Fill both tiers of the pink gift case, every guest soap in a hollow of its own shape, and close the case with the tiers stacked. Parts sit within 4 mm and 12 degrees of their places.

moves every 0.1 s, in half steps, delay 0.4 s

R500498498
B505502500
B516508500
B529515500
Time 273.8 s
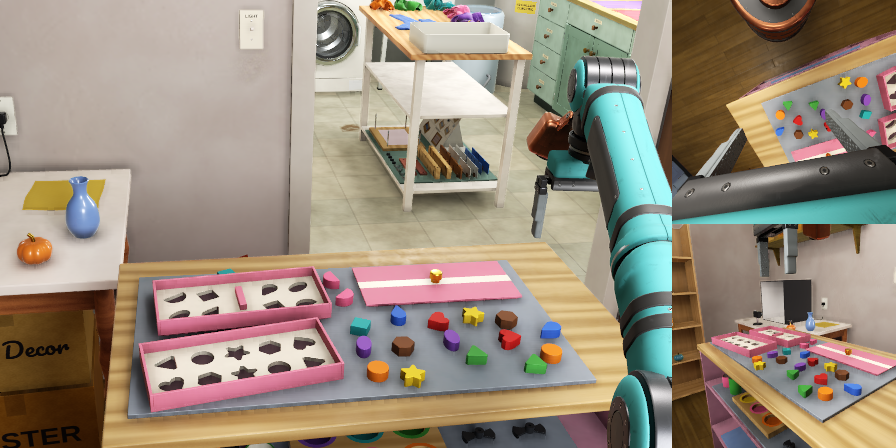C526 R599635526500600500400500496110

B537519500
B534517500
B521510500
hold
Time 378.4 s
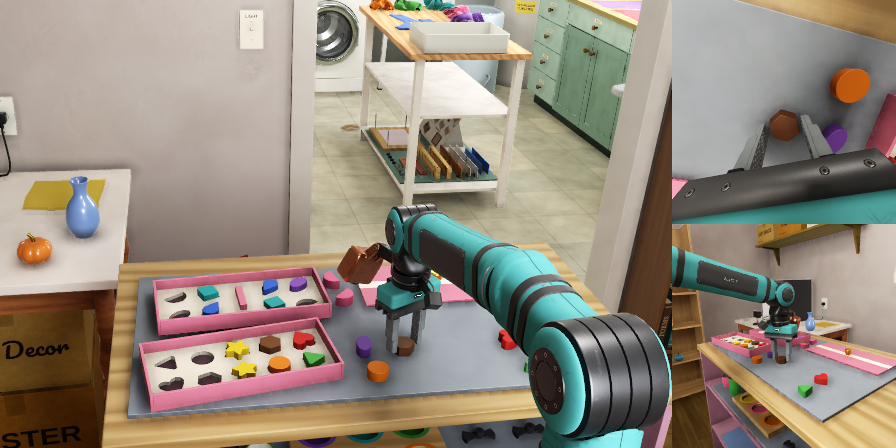C526 R541708554500600500418500442046

R500494497
R500472497
R498448499500502500490
R487428494500506500500
R469424488500510500500
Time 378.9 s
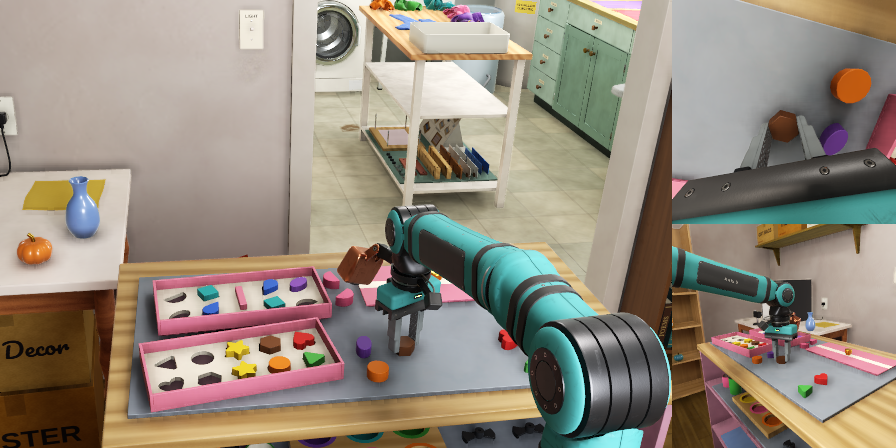C526 R541708554500600500418500442036

R441432476500516500500
R416448467500518500500
R393466460500520500500
R379478453500520500500
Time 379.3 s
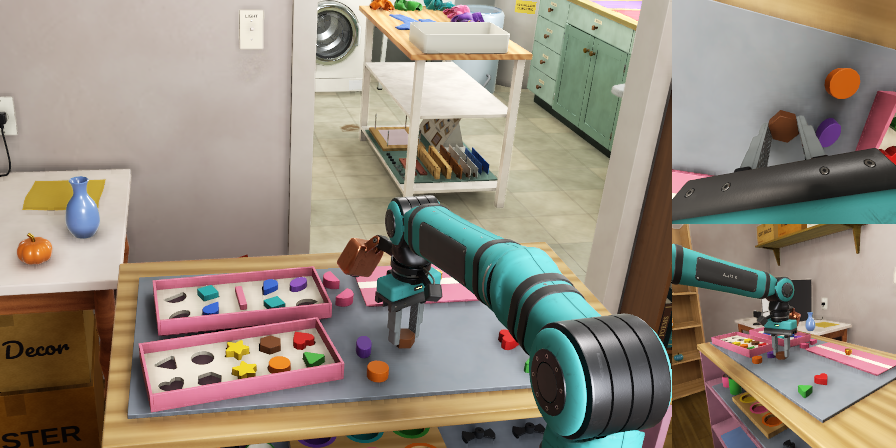C526 R541702554500600500418500443036

R369488451500522500500
R366492449501522503500
R365496449501522503500
R366498447501520503500
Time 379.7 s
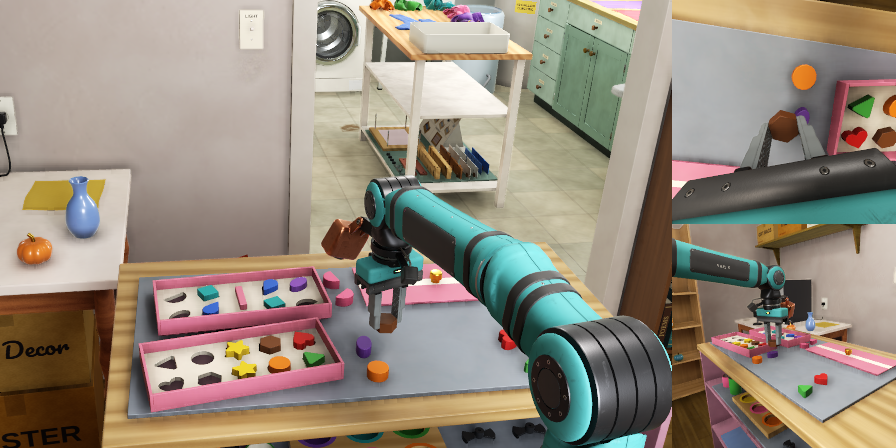C526 R529693550500600500413500450036

R366498448499520502500
R365498449499522502500
R365498449499522502500
R368498448499522502500
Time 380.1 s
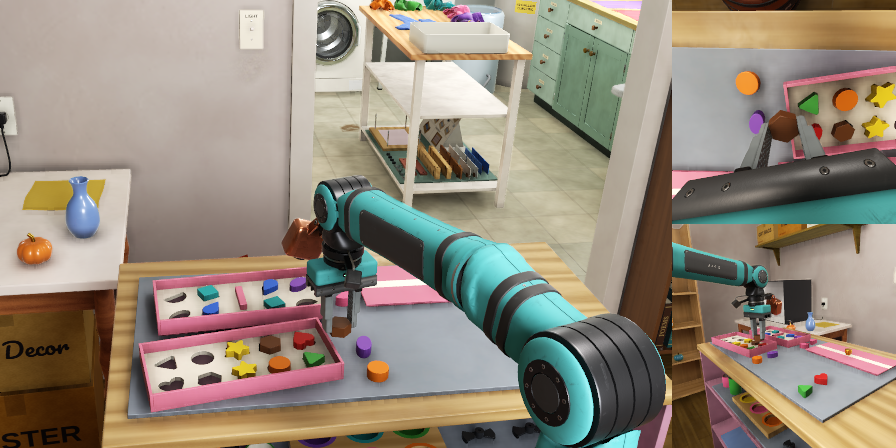C526 R509692542501600500408501461036

R371500450500522500500
R376504451500522500500
R391512458500520502500
R409522466500520502500
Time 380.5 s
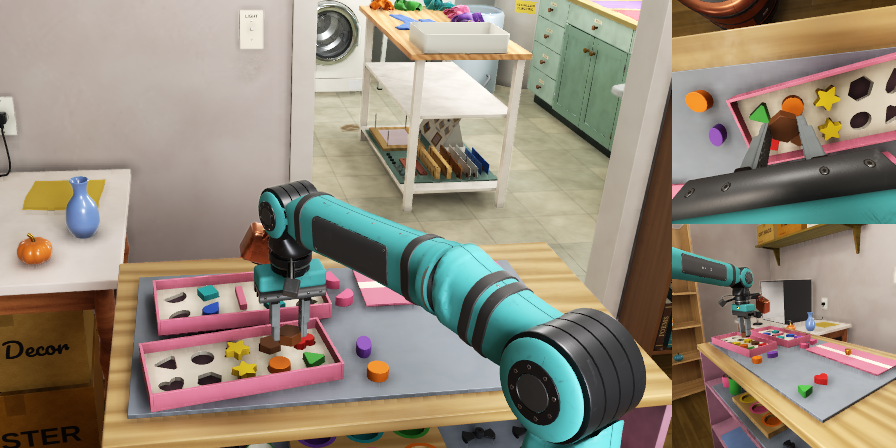C526 R487692535500600500404500472036

R436534473500518502500
R456544482500516502500
R475546487
R491540493
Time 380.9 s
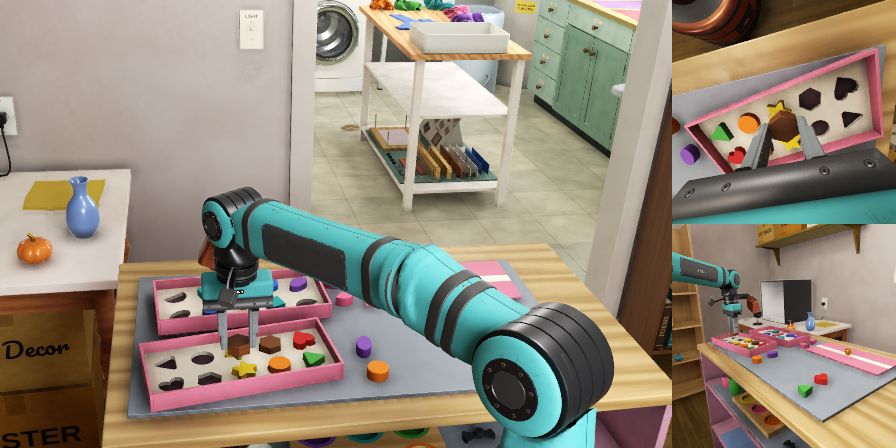C526 R467693527501600500401501484036

R498526496500502500500
R502512498
hold
hold
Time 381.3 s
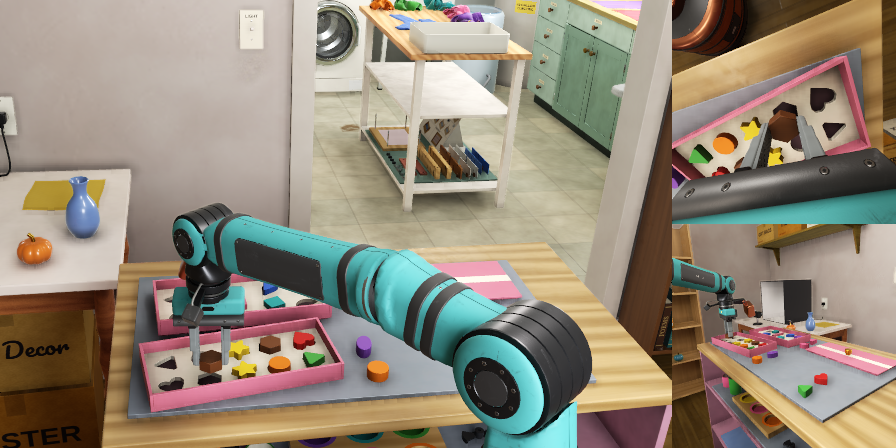C526 R458699524500600500400500493036

hold
hold
hold
hold
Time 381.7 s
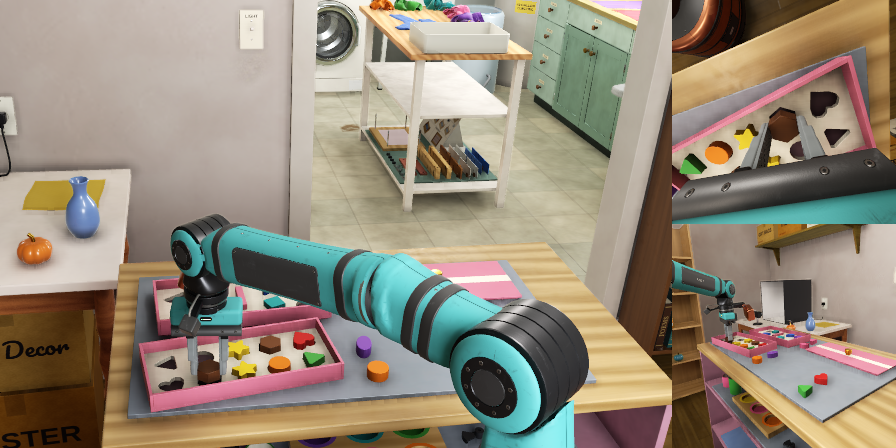C526 R458703524500600500400500493036

R504496498
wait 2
R502502498
R502508498
R502514498
R502514498
R502512498
R502508498
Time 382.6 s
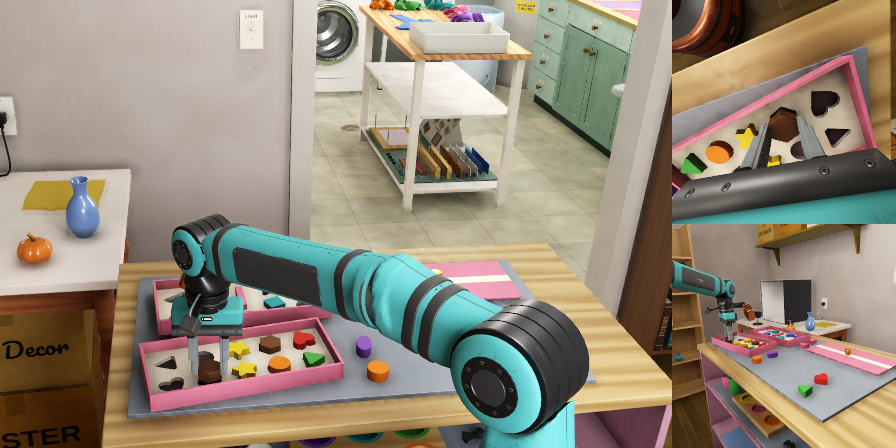C526 R458703524500600500400500493036

hold
hold
hold
hold
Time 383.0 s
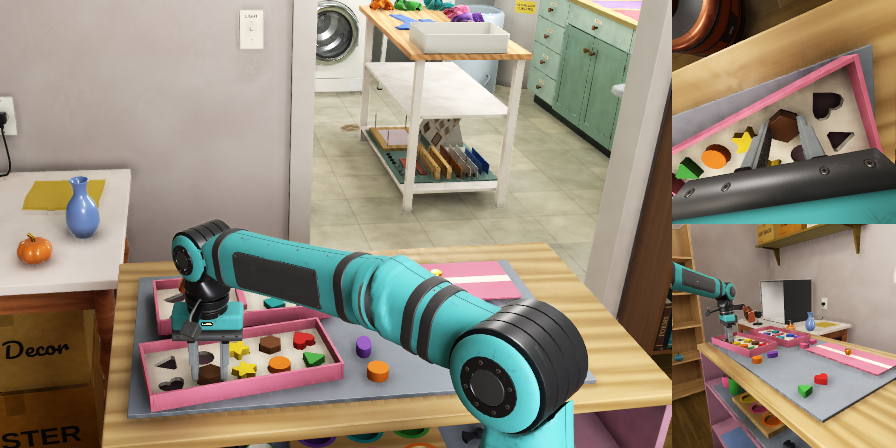C526 R458705524500600500400500493036

R502498498500500500510
R502498498500500500507
hold
hold
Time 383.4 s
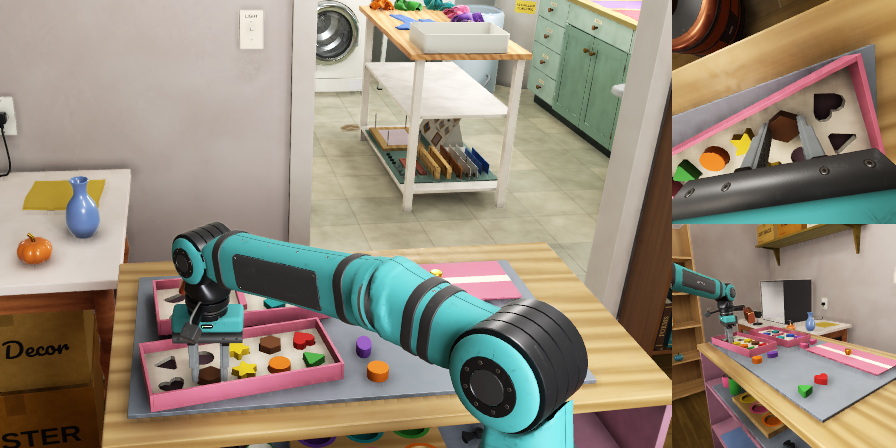C526 R458706524500600500400500493036

R500482498
R500458498
R510440499
R526438502500502500500
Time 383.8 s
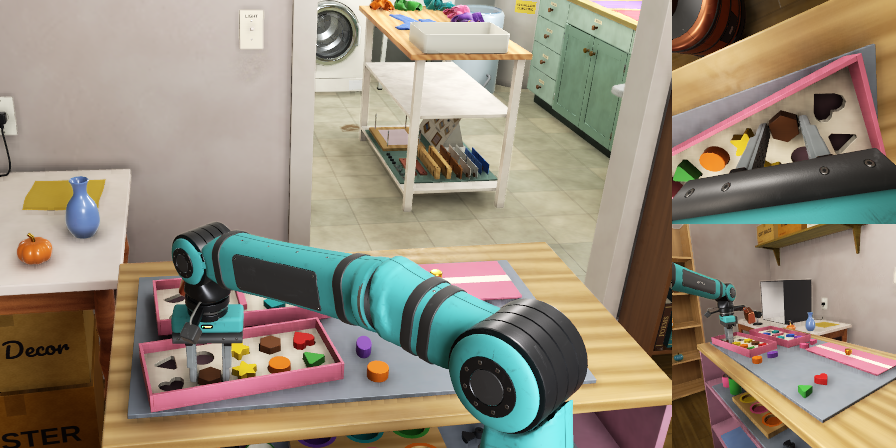C526 R458706524500600500400500493043

R556448506
R585462512500504500500
R613472515500504500505
R635482517500504500500
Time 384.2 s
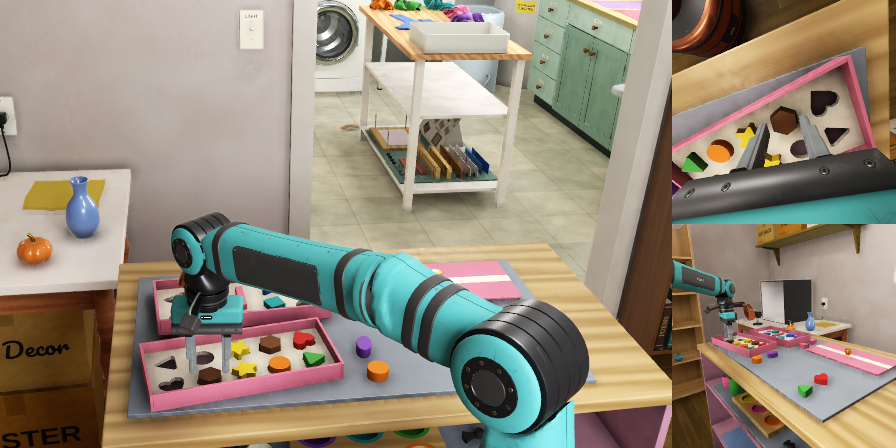C526 R458702524500600500400500493043

R647488519502504500500
R653494521502504500500
R655496522502504500500
R657498521500504500500
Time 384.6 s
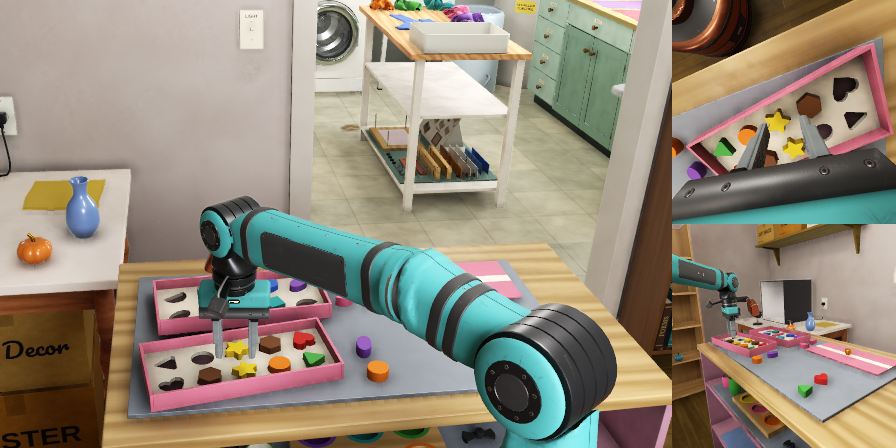C526 R471695526500600500400500495047

R655498522500504500500
R652500521500504498500
R638506518500504498500
R620512515502504498500
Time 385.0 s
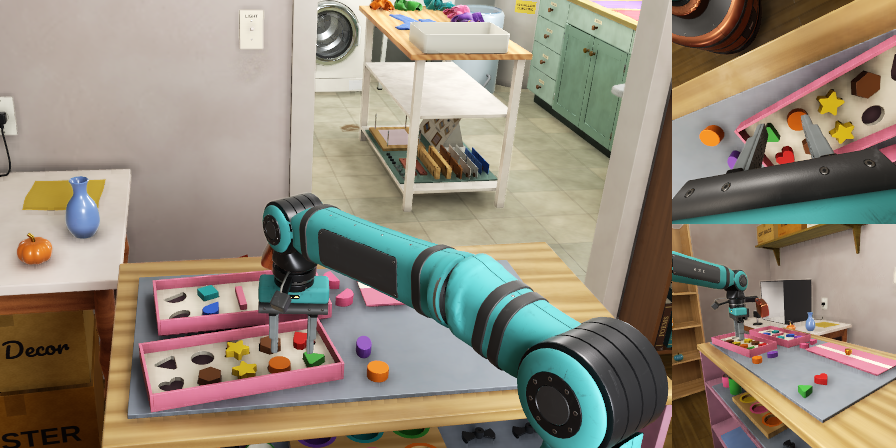C526 R495694529500600500400500498048

R594524512502504498500
R566532508502504498500
R542534506
hold
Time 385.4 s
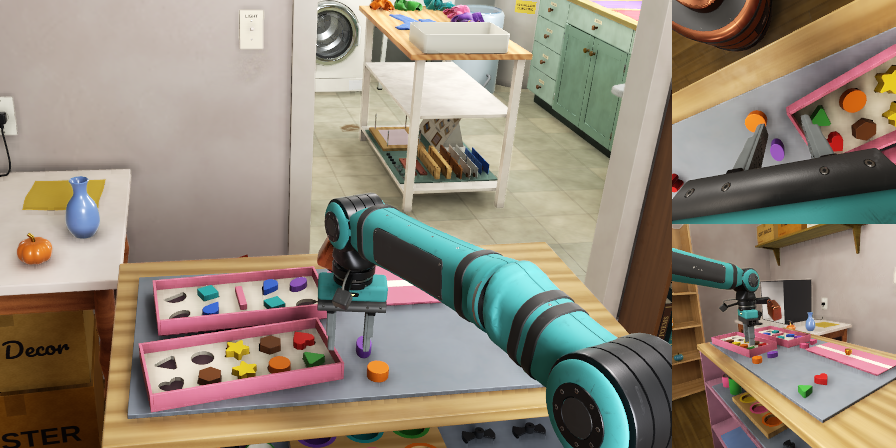C526 R515695532499600500400499500048

R510510500
R504502498500500500500
hold
hold
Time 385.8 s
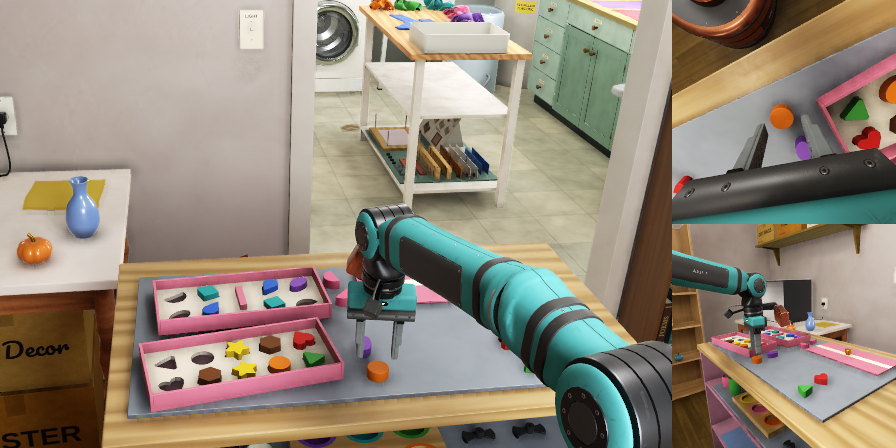C526 R528700534500600500400500502048

R500514498
R500530498
R500538498
R500536498
R500524498
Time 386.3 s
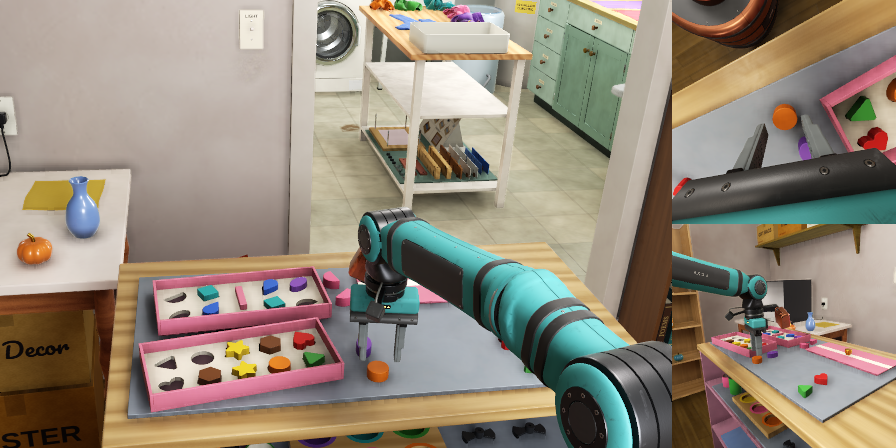C526 R529701534500600500400500502048

hold
hold
R502498498500500500483
hold
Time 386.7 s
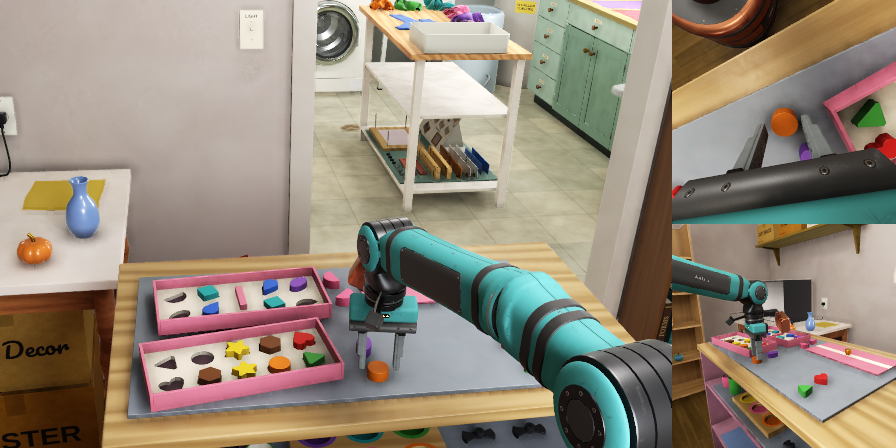C526 R529706534500600500400500502048

hold
hold
R500494500
R500472500500500500491
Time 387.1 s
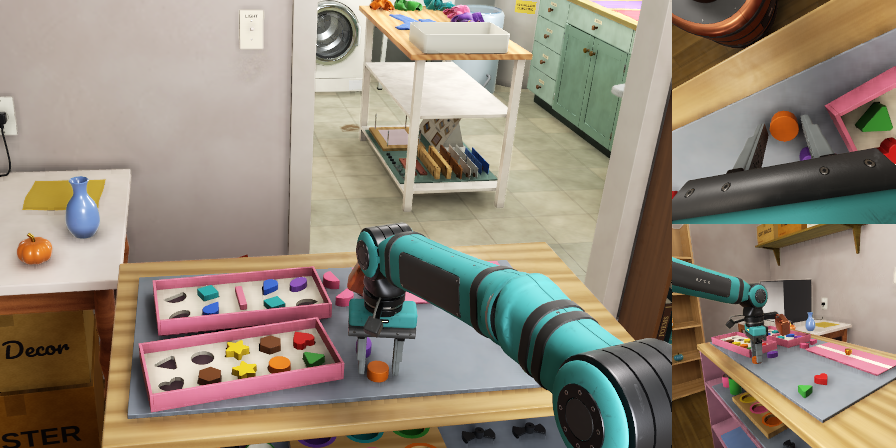C526 R529708534500600500400500502047

R498448500
R486428498
R468424499500498500500
R440432501500496500500
R414448504500494500500
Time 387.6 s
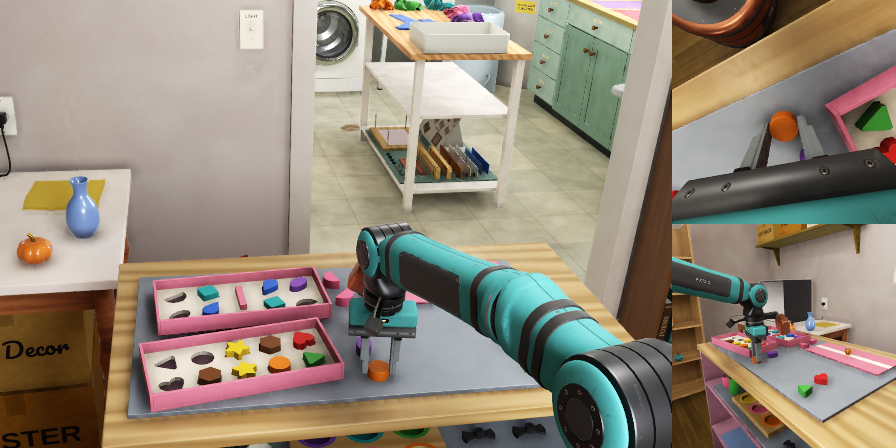C526 R529707534500600500400500502036

R388466505500492500500
R372478506
R364488505500492502500
R360494505500494502500
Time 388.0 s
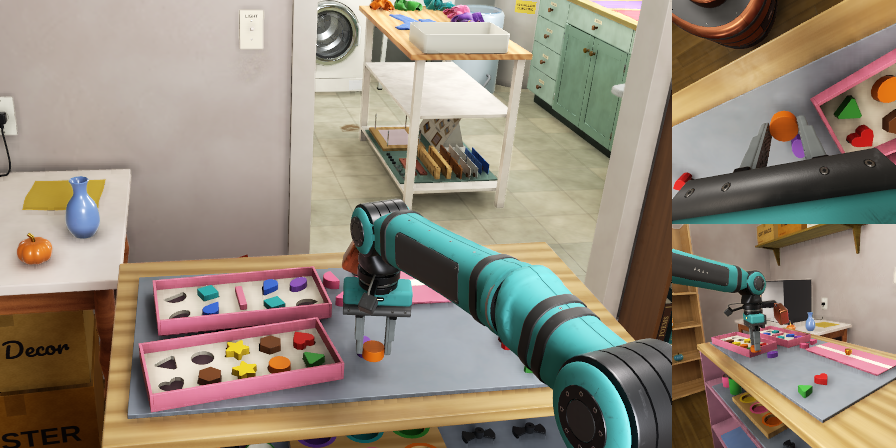C526 R525696535500600500400500501036

R360496506500494502500
R358496507500494502500
R360498506500494502500
R360498505500492502500
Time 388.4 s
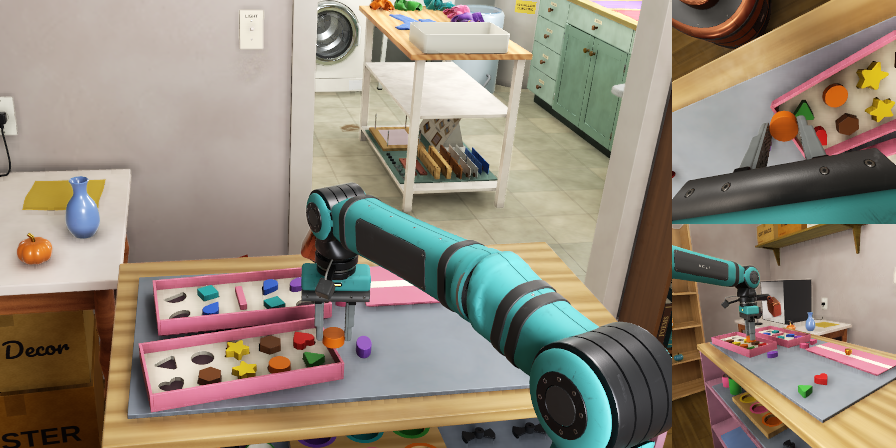C526 R506692536501600500400501497036

R363502506
R371504505500494502500
R387514505500494502500
R407520504500494502500
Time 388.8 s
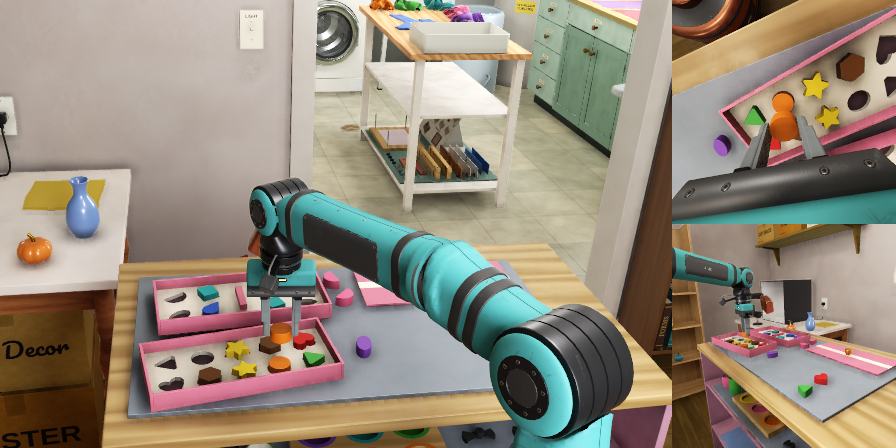C526 R484692537501600500400501494036

R432534501500494500500
R454542501500494500500
R474546499
R488540499
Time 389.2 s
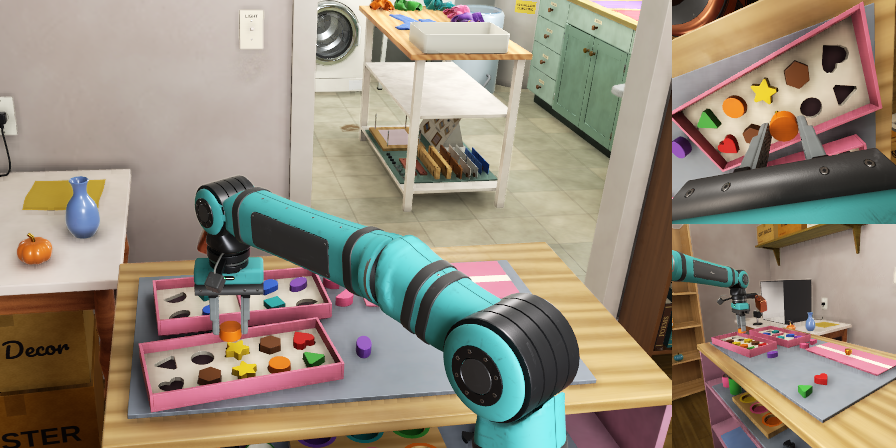C526 R463693538500600500400500490036

R498526500
hold
hold
hold
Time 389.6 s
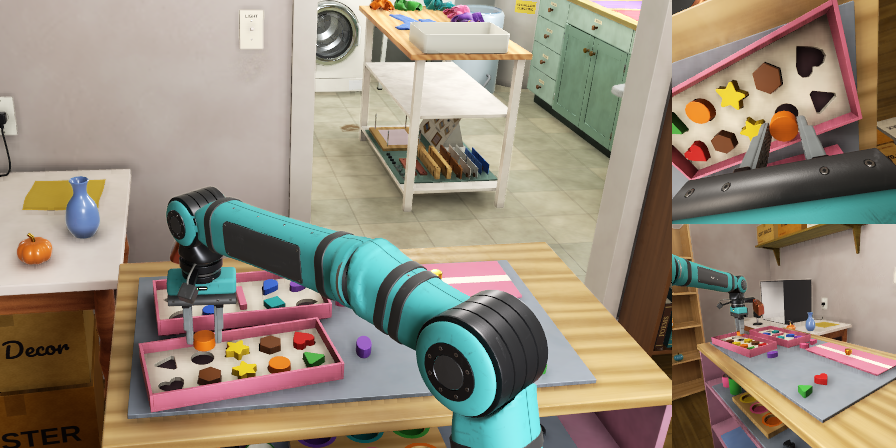C526 R453699539501600500401501487036

hold
R502504498
R503510496
R503514496
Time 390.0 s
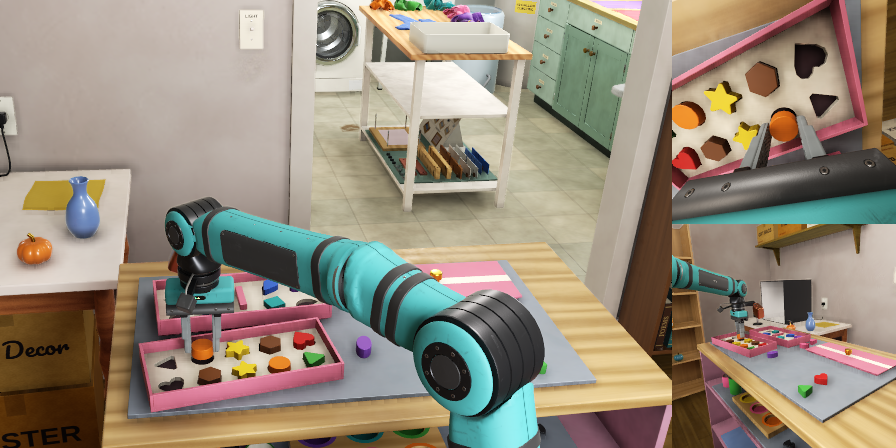C526 R453703539500600500401500487036

R502514498
R502510498
R502508498
hold
hold
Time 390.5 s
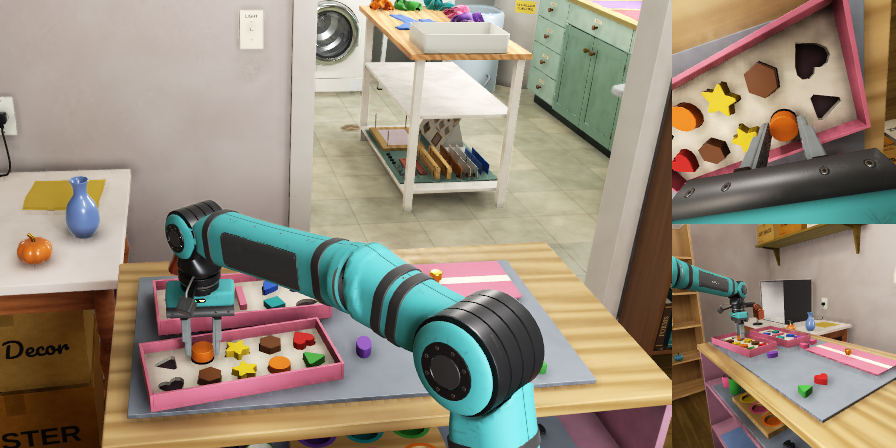C526 R453704539500600500401500487036

hold
hold
R500498498500500500510
R500496498500500500507
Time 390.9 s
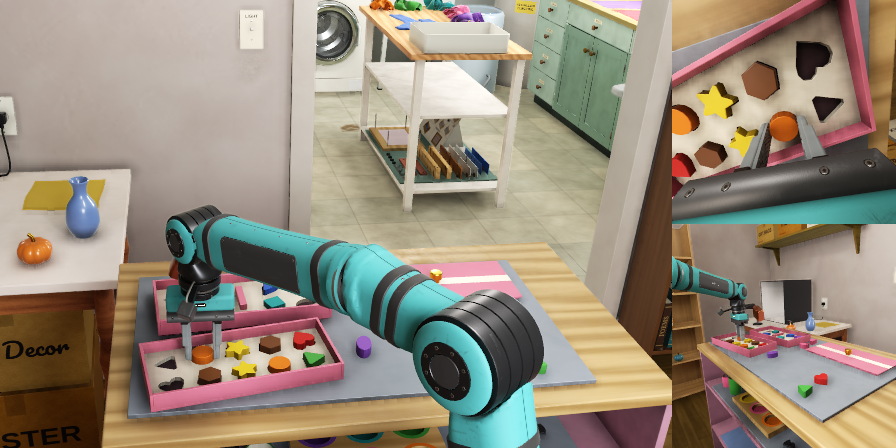C526 R453706539500600500401500487036

hold
R502496498
R502484498
R502460498
R510440499
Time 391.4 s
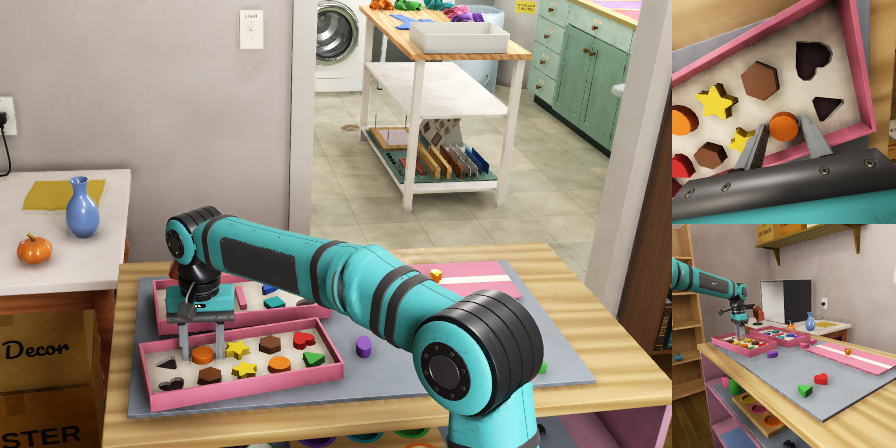C526 R453706539500600500401500487046

R524436503
R548446506
R571460511
R595472517500502500494
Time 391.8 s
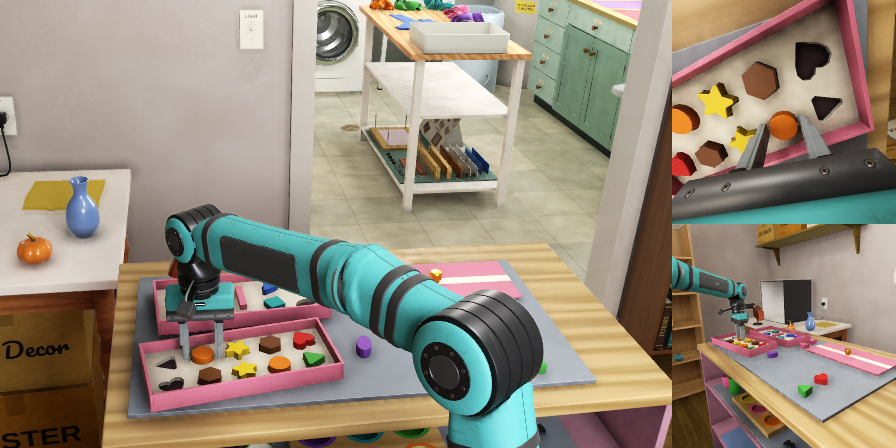C526 R453705539500600500401500487043

R614482519
R626490523500502500500
R632492523
R634496523
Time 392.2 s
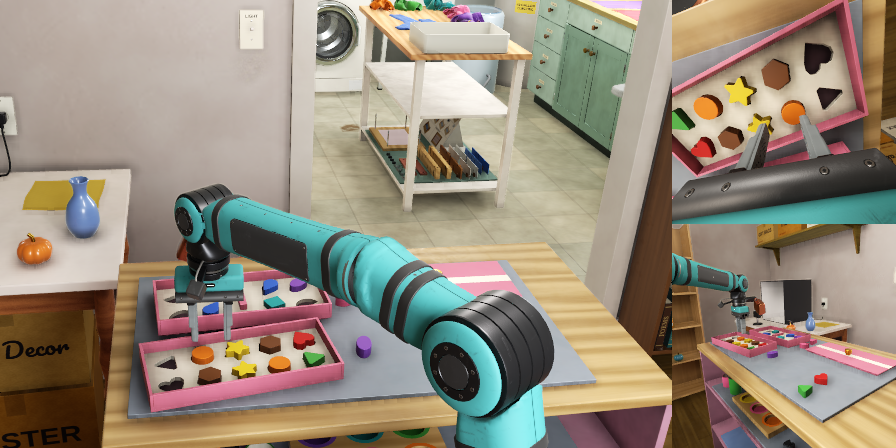C526 R458696540500600500401500487043

R634496524
R634498524
R634496524502502500500
R630500522
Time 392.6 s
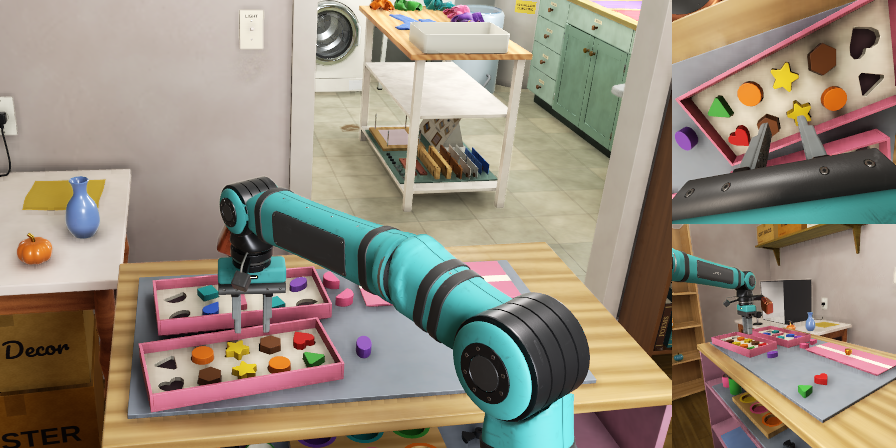C526 R476694543500600500401500488037

R628500521
R617506519
R601512518
R579522513
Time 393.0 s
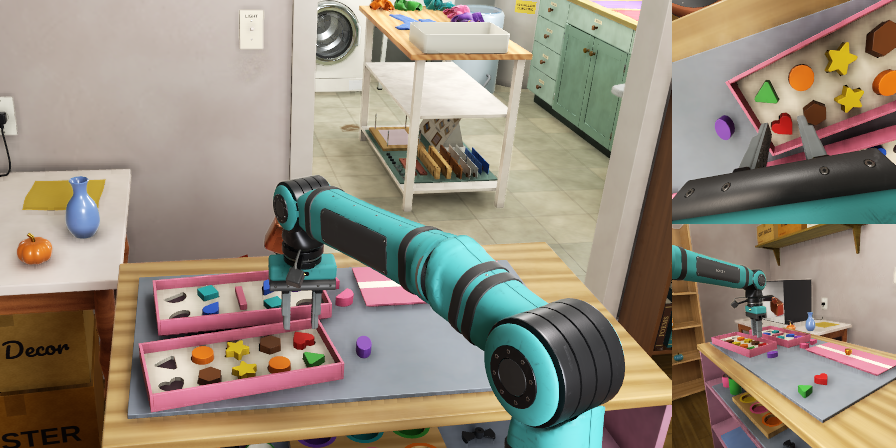C526 R497694548500600500401500488037

R557532509
R536532506
R520522502
R508510499
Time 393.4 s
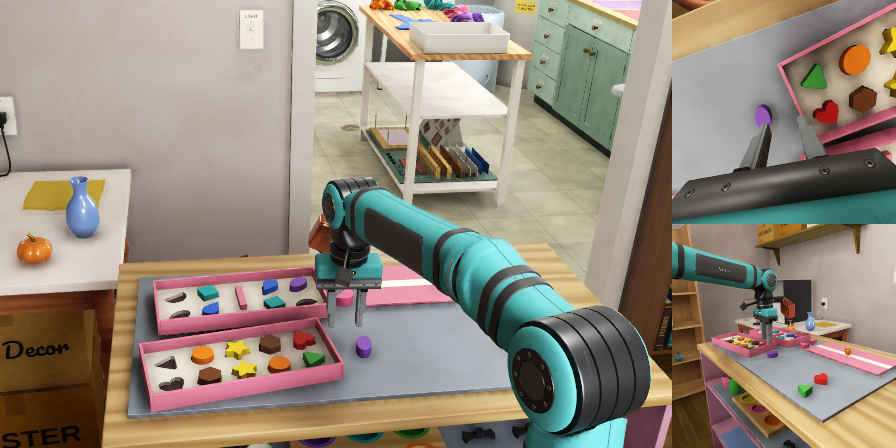C526 R516695551499600500401499489037

hold
hold
hold
R500514498500502500500
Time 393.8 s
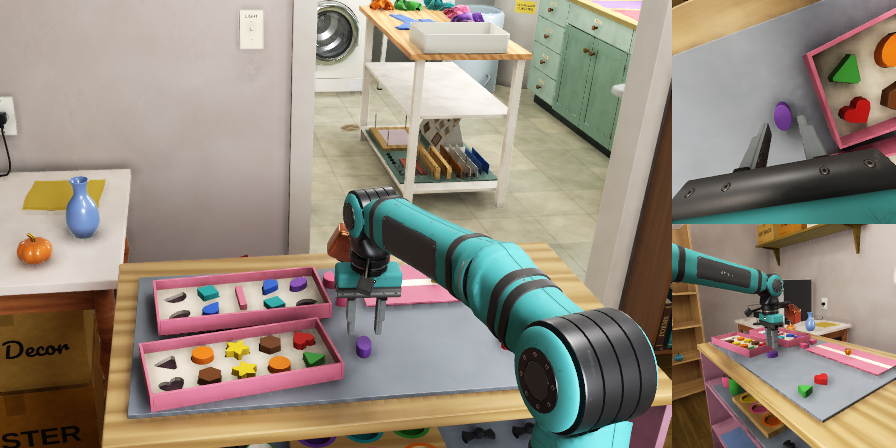C526 R523700553500600500401500489037

R500528498
R500538498
R502536498
R502524498
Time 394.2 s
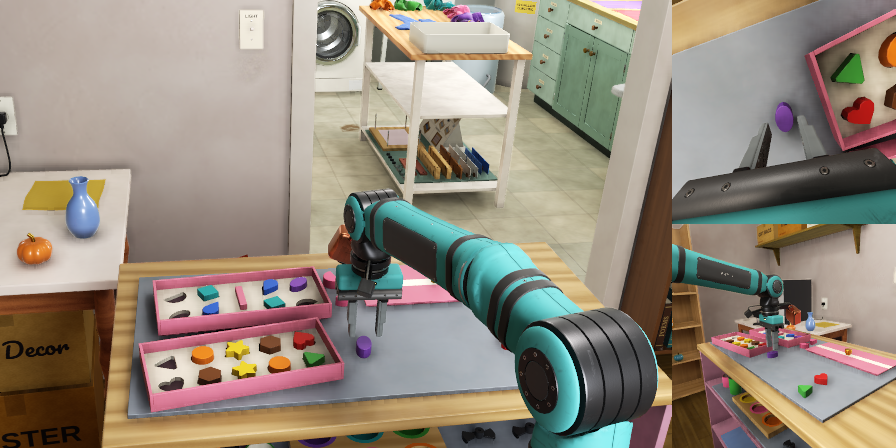C526 R523701552500600500401500489037

hold
hold
R500498498500500500484
hold
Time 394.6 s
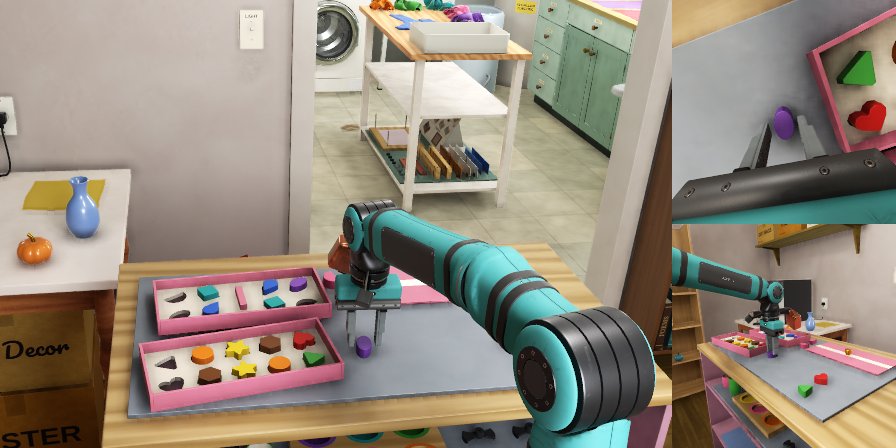C526 R523706552500600500401500490037

hold
hold
R502492498
R502472498500500500491
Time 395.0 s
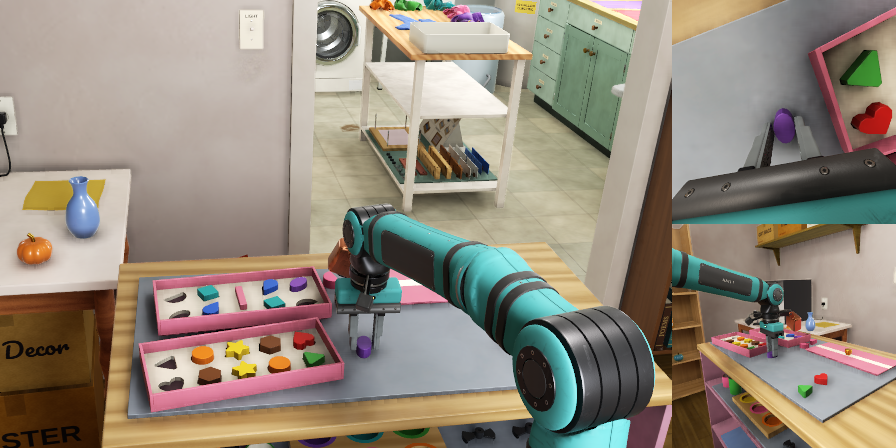C526 R523708552500600500401500490027

R500448498500502500500
R488428501500506500500
R469422505500512500500
R441432510500518500500
R414448517500520500500
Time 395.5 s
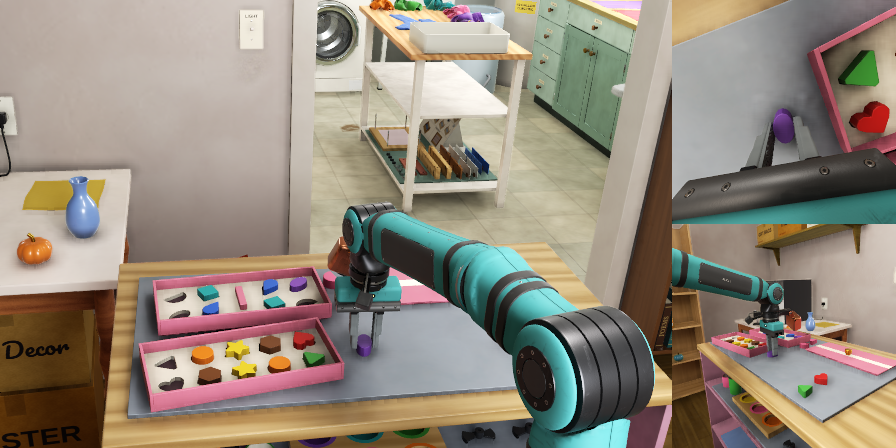C526 R523707552500600500401500490027

R389466522500522500500
R373478523500522500500
R364488525500524500500
R363494525500524502500
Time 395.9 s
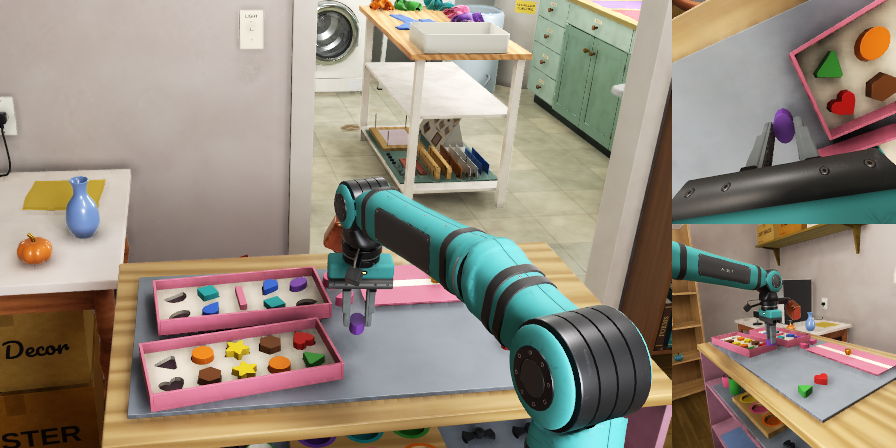C526 R518695554500600500400500496027

R361496526500524502500
R362498526500522502500
R362498527500522502500
R363498527500522502500
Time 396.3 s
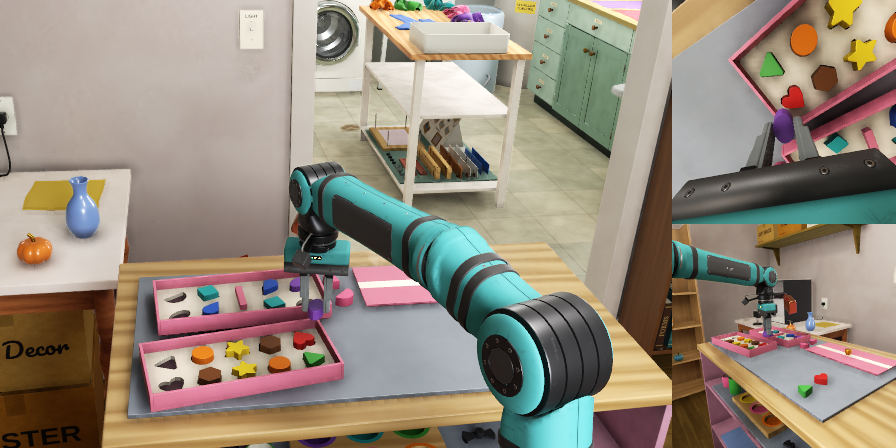C526 R501692557501600500400501507027

R363498527500524502500
R363498528500524502500
R366500525500524500500
R373502524500522500500
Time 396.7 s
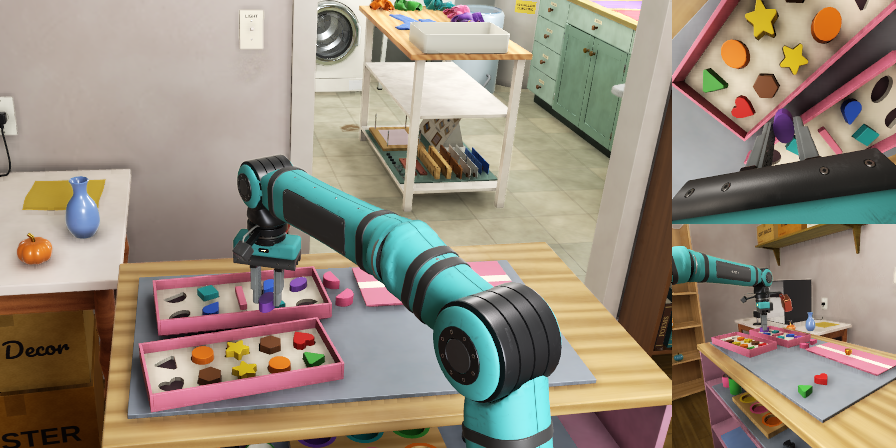C526 R476692562500600500402500521027

R389510521500522500500
R408518517501522502500
R434528512501520502500
R455538507501518502500
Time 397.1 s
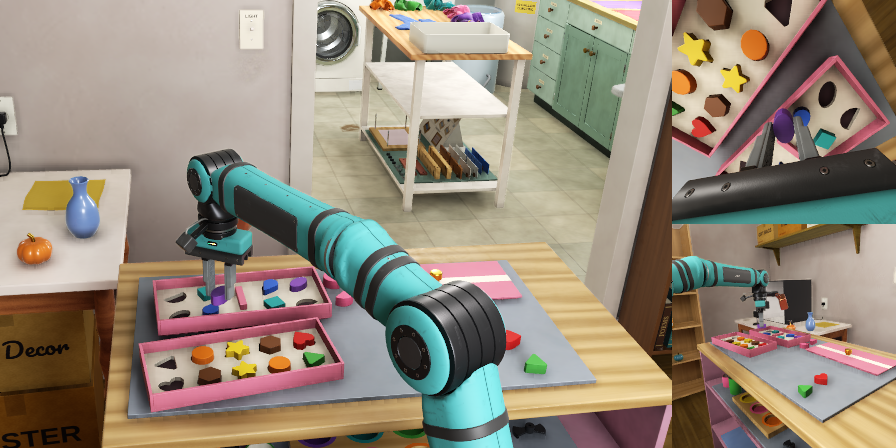C526 R454692567500600500406500534027

R475540503
R489538501
R497526499
hold
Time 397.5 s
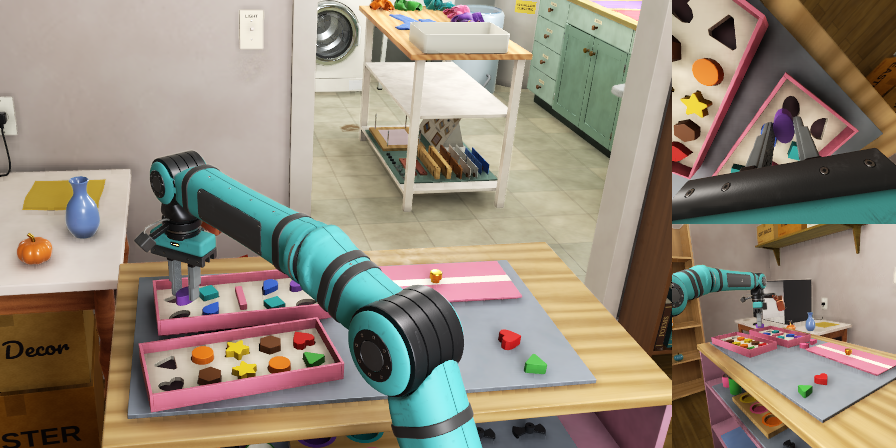C526 R440695570500600500410500544027

hold
hold
hold
R501502497
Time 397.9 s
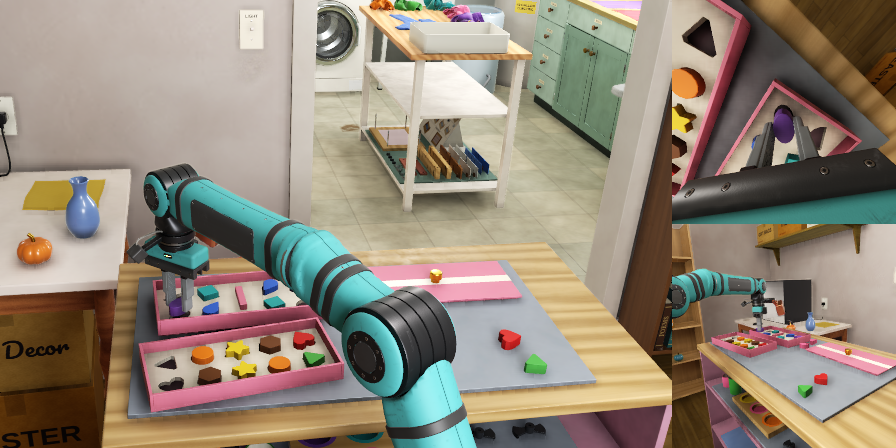C526 R437701570500600500412500548027

R501508497
R502514499
R502514499
R504512498
hold
R502502499
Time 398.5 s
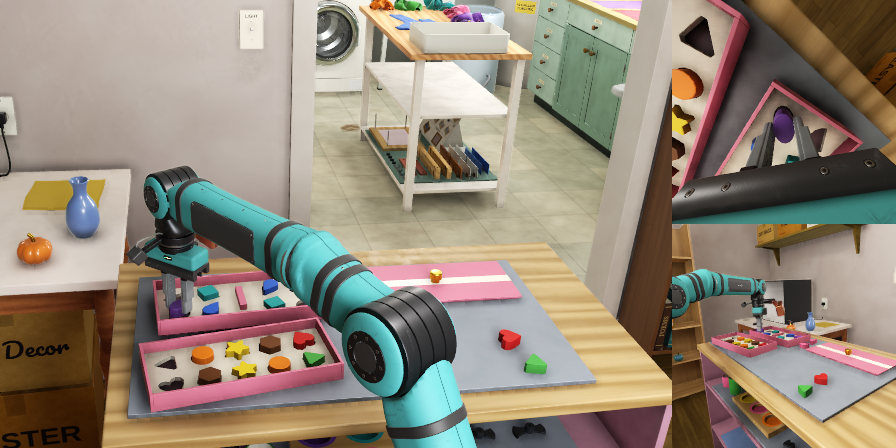C526 R437702570500600500412500548027

hold
R502498499
hold
hold
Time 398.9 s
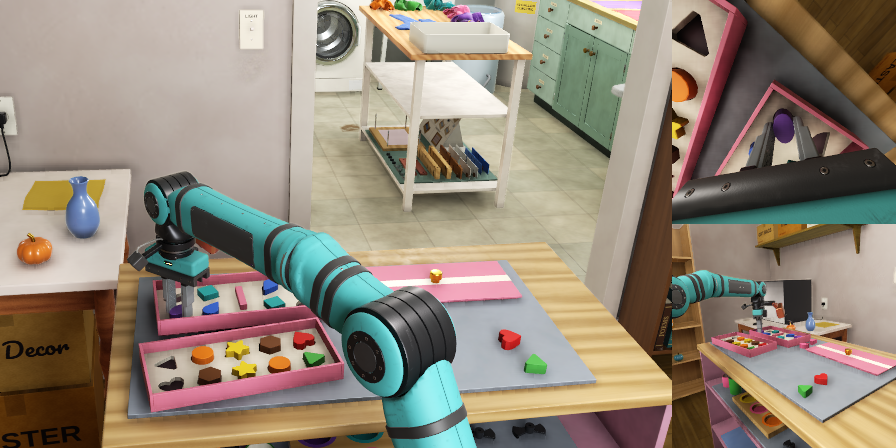C526 R437705570500600500412500548027

hold
R501498497500500500510
R501498497500500500507
hold
hold
